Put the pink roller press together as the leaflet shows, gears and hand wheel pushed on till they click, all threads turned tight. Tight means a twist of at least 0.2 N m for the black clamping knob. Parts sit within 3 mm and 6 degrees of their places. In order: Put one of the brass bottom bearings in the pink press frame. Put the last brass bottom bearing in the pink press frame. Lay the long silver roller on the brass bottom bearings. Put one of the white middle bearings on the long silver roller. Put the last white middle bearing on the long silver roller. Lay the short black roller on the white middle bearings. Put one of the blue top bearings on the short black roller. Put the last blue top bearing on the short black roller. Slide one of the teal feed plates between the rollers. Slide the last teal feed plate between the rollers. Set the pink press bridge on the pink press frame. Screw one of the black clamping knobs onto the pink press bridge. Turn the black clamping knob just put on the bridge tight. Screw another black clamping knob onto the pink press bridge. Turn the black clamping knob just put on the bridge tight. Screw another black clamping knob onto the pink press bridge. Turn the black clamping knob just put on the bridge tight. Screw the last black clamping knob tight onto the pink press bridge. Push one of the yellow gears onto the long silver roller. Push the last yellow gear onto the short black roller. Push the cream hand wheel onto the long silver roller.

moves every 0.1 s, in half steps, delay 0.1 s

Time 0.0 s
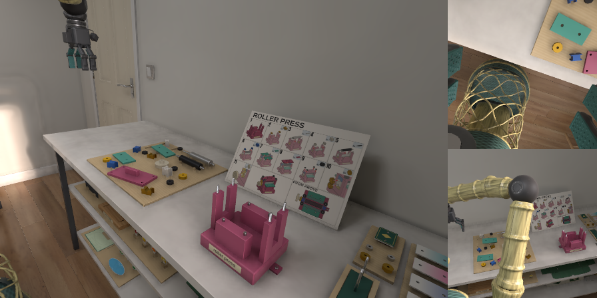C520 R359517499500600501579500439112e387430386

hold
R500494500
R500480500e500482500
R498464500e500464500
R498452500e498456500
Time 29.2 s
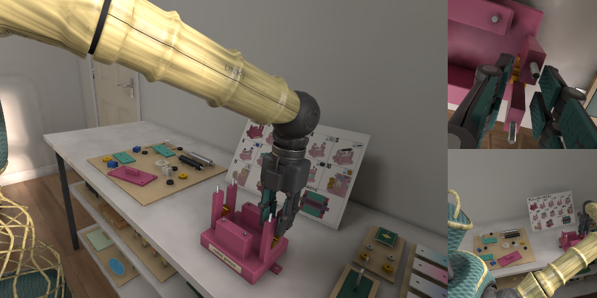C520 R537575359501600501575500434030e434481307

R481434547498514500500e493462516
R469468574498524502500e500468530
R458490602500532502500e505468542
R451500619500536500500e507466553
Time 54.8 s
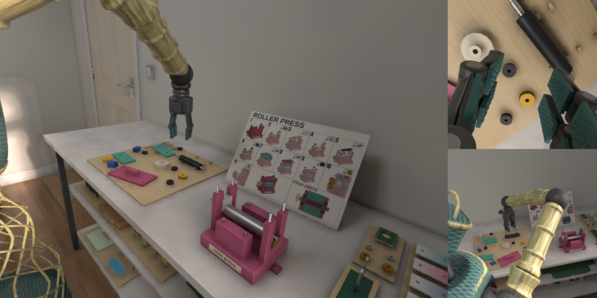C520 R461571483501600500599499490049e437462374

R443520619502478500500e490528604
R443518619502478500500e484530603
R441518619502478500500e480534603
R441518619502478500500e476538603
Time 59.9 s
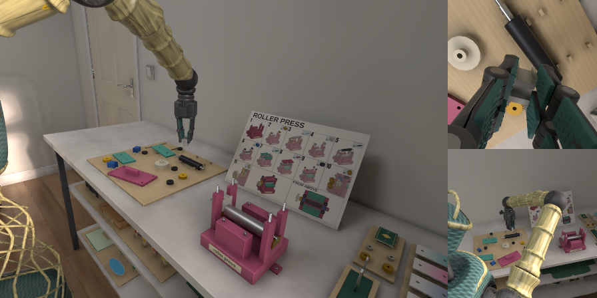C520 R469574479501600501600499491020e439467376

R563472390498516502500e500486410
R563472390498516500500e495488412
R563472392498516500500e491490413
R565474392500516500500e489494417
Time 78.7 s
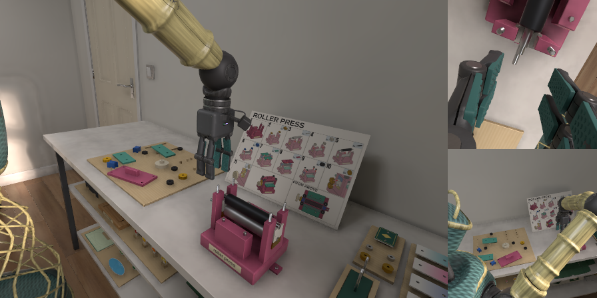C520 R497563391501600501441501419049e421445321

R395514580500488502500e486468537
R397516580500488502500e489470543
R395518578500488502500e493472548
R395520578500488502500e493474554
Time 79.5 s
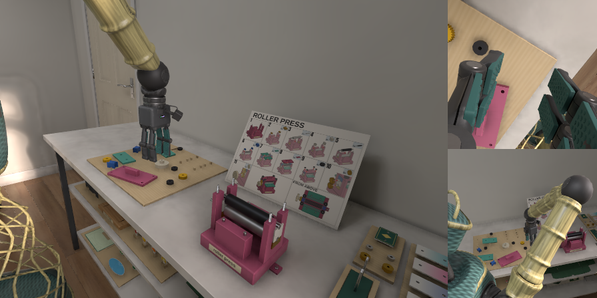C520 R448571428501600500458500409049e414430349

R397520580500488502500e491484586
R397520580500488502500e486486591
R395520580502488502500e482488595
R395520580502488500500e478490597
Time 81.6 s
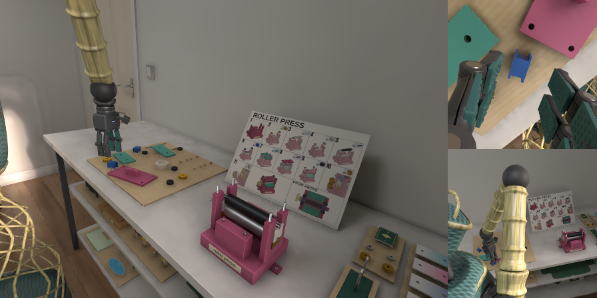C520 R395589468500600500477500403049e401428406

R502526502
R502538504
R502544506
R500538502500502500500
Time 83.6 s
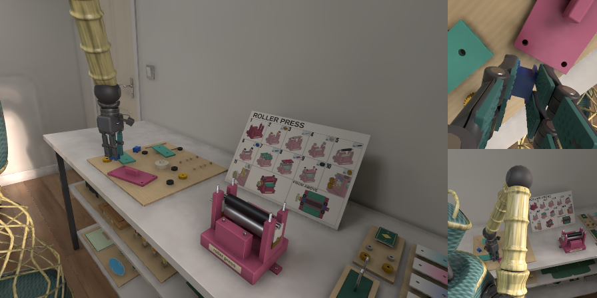C520 R401588464501600500482500402021e404430404

R599466426500472500500e555512363
R601464424498472500500e544516364
R601464424498472500500e536520366
R603464426498472498500e526522371
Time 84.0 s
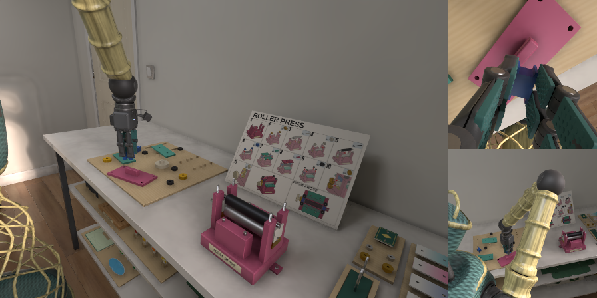C520 R423580448500600500502500400021e416432373

R605464426498472498500e520524379
R603462424500472498500e511526384
R603462424500472500500e507528392
R605462426498472498500e504532402
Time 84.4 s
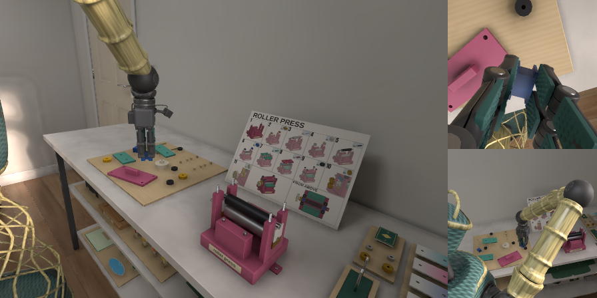C520 R449571429500600501526501404021e422440338

R605464426498470498500e501532412
R603464426498470498500e499532422
R605464426500472498500e500534430
R605466426500472498500e502534440
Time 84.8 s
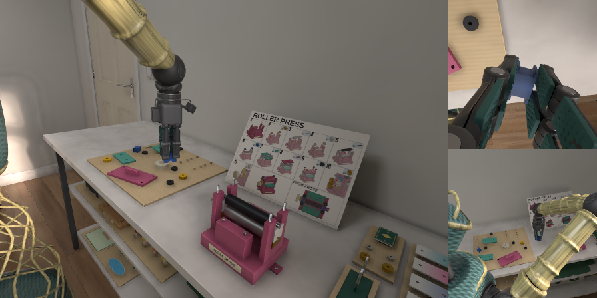C520 R469564414501600501545500411021e422446323

R607474424500472498500e503536450
R607482424498472498500e506538460
R605490426498472498500e512542469
R598498432500472498500
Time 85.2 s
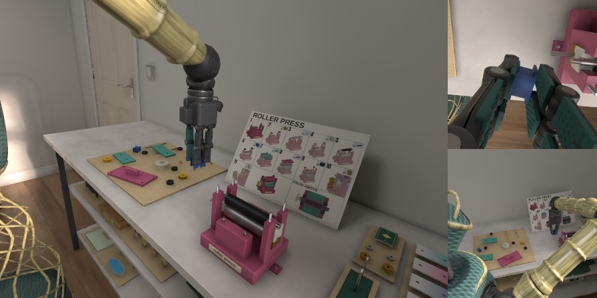C520 R492559396500600501563500422021e423455310

R580508445500478498500
R558518462498484498500
R533524482498490498500
R512526497
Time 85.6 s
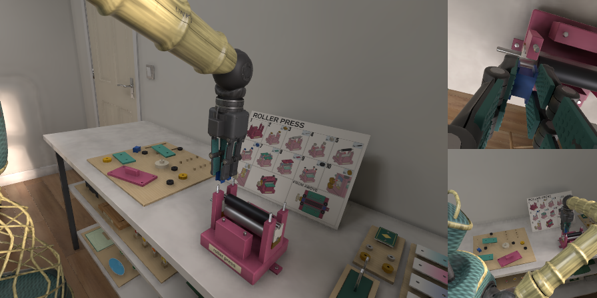C520 R508562384500600501574501433021e426462307

R502516502
Re502508496
hold
hold
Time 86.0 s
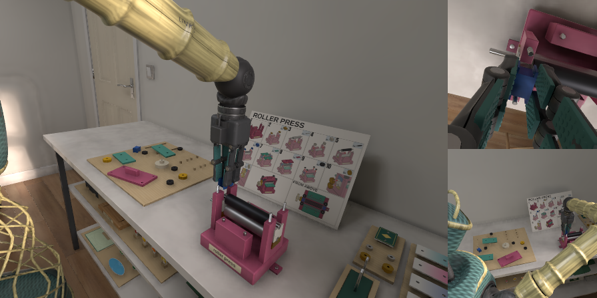C520 R509565384501600501575500433021e427465307

hold
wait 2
R500498504
hold
R498498502
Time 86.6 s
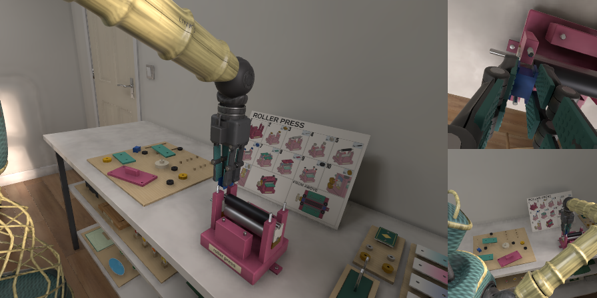C520 R509565384501600501575500433021e427465307

hold
hold
R500506500
R500512500
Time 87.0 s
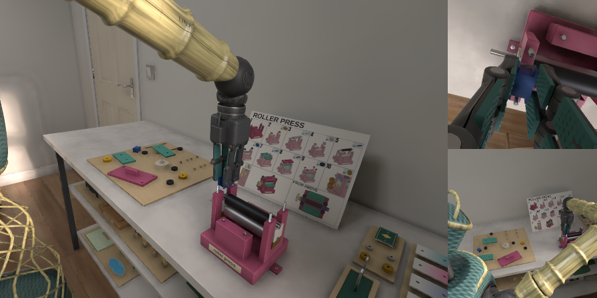C520 R509565385501600501575500433021e427465307

R500512500
R500510502
R498510502
R498508502
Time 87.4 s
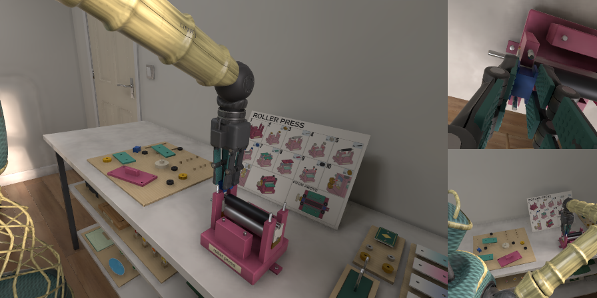C520 R509568384501600501575500433021e428466307

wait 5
R498500500
hold
hold
R498506500
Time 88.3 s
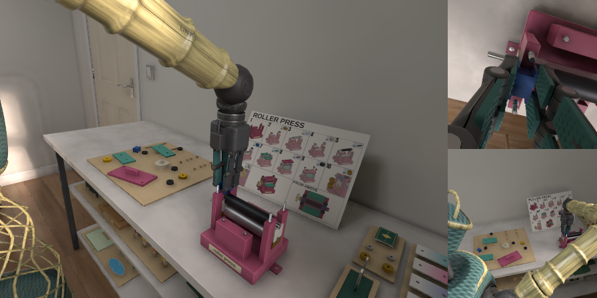C520 R509569385501600501575500433021e428466307

R498512500
R498516500
R498518500
R498516500
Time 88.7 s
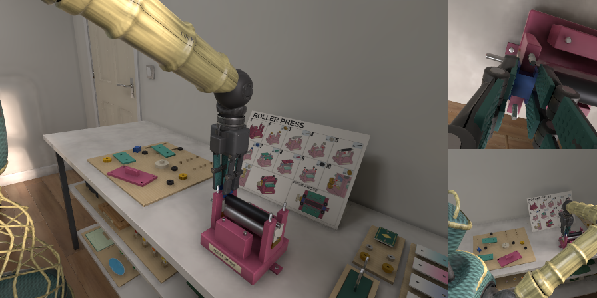C520 R509571385501600501575500433021e428467308

R498512500
R498506500
R498504500500500500510
R498504500500500500509
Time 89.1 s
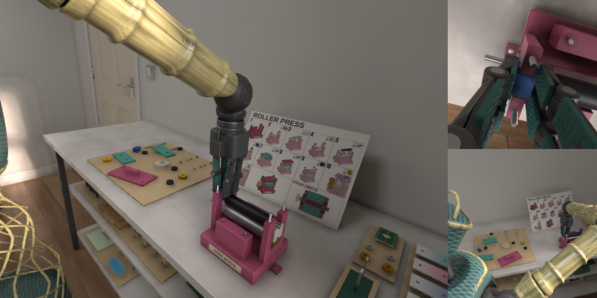C520 R509573385501600501575500433022e429467308

hold
hold
hold
hold
R500488500
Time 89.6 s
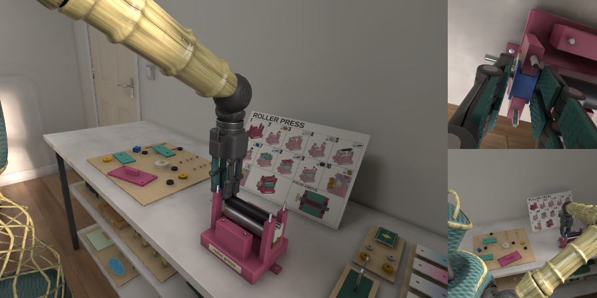C520 R509574385501600501575500433030e429467308

R500470502500500500519
R494446508500498500500e488484493
R483436519e486478495
R465450544500494500500e489472509
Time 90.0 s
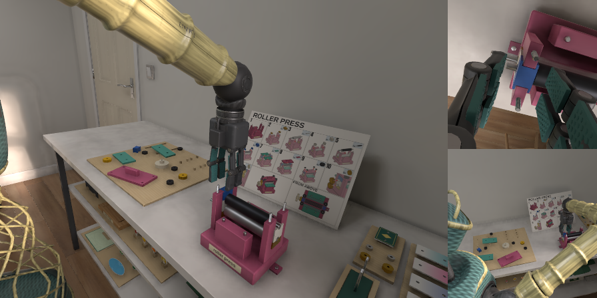C520 R507564386501600501575500434049e427464307

R446472571500490500500e497472524
R428492590500488500500e502474536
R418500599500488502500e505474544
R413506603500488502500e509478553
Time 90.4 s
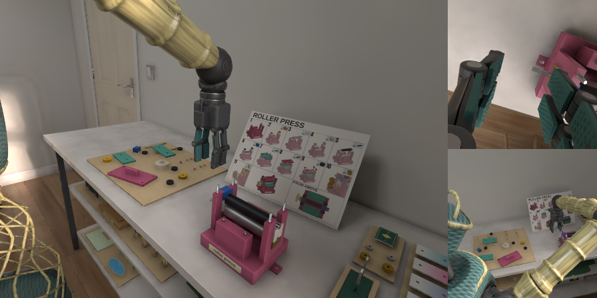C520 R492561405501600501581500441049e427457315

R415512603500486500500e510480559
R415518603500486500500e512484565
R415518603502486502500e514486571
R415520603500486502500e513488575
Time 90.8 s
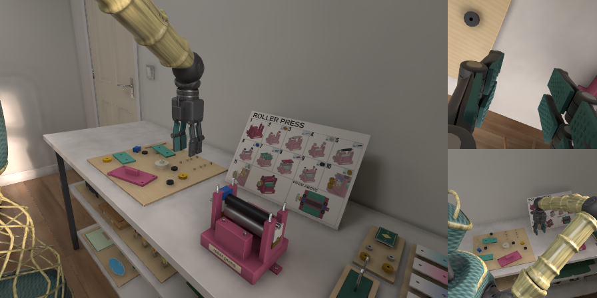C520 R476563425501600500586499448049e428454325

R417520603500488500500e513492581
R418520601502488500500e511494585
R415520603502486502500e509494589
R416522601502486502500e508498595
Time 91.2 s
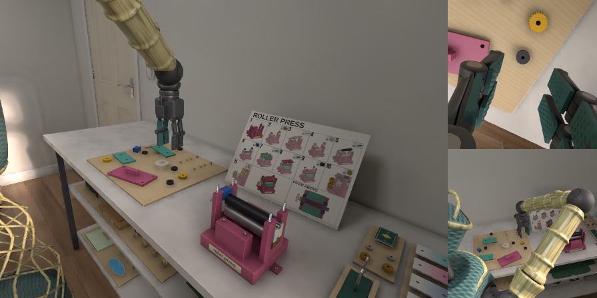C520 R458568447501600500590499457049e431451344

R417522603502488500500e504500598
R418520601500488500500e500502600
R416520601500486500500e496506602
R417520603502486500500e494510604
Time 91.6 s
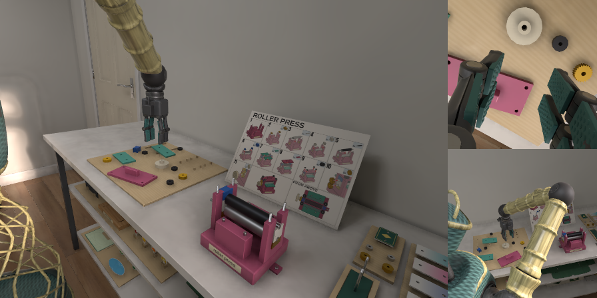C520 R439573470501600500594499467049e431451366

R417520603502486502500e490512604
R418520601502486502500e485516605
R418520601500488500500e479518605
R418520601500488500500e476520603
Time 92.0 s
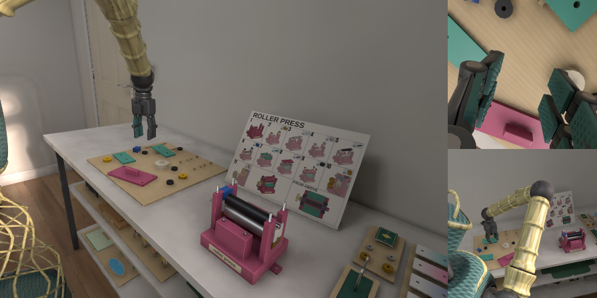C520 R420577493500600500597500477049e429453390

R422522595502488500500e476526597
R439530576502490500500e479528581
R456538555502492500500e486530563
R476540529e494526540
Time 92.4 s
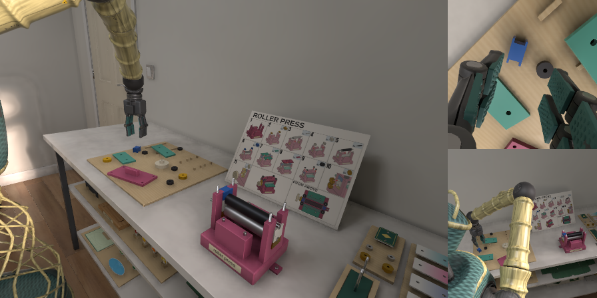C520 R404585513500600499599500486049e423460415

R493532510e499516518
R500518500e504510504
hold
hold
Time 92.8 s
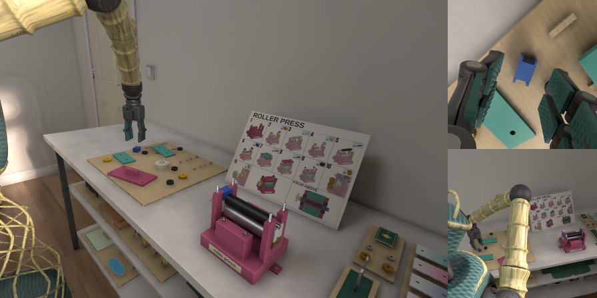C520 R403589514500600500599500486049e423463418

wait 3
R502500500
hold
hold
R500500498
hold
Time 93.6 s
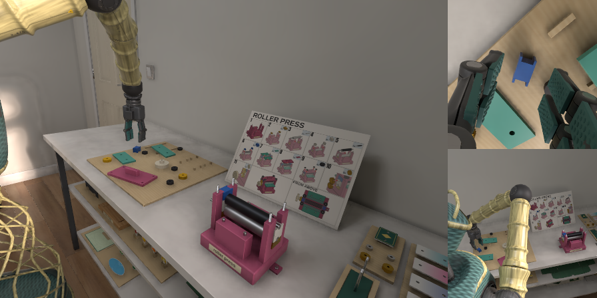C520 R403589514500600500599500486049e423463418

R500500500500500500485
R500510500
R502522500
R502534500500502500500
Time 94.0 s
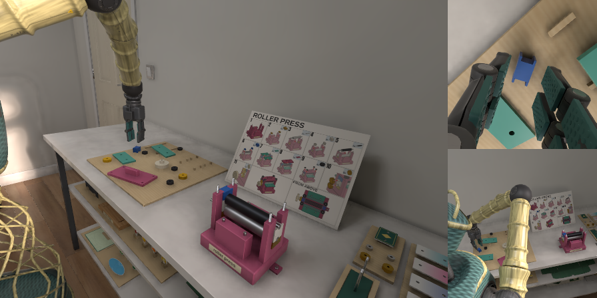C520 R403591514500600500599500486034e423464419

R502542498
R502536498
R500522500e504516506
R500510500e504510502
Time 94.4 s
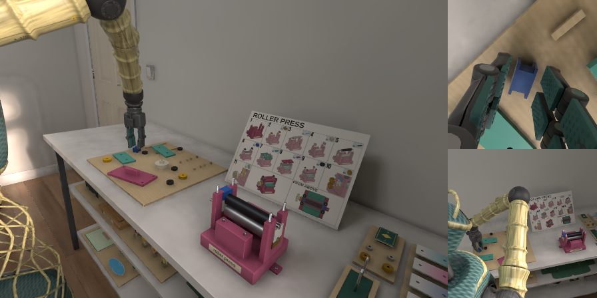C520 R404598514500600500599500485034e423467421

hold
R500500500
R498500500500502500474
hold
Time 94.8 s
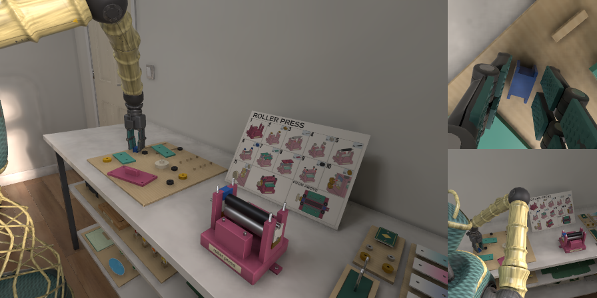C520 R404600514500600500599500485034e424468421

hold
hold
hold
hold
R500486498
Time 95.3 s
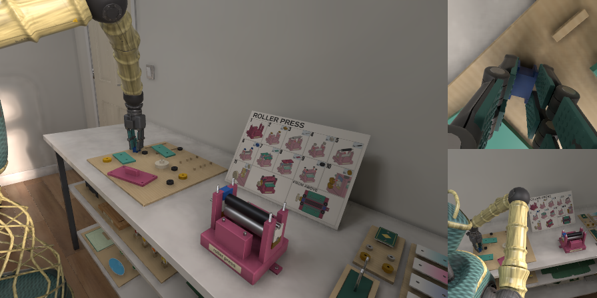C520 R404600514500600500599500484021e423468421

R504468494
R515450483
R530444466500504500500e513468445
R554452439500506500500e523470421
